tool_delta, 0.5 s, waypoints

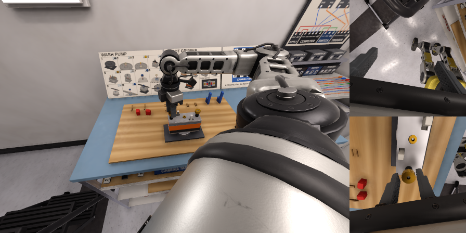R -16 344 375, 0 100 0, 46 0 -89, 32. L -423 117 -207, 0 100 0, 63 0 77, 110. Base. Head -51 45. Camera 505, 0 70 71, 100 0 0

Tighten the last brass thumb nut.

R500501500500500368500 B500500500
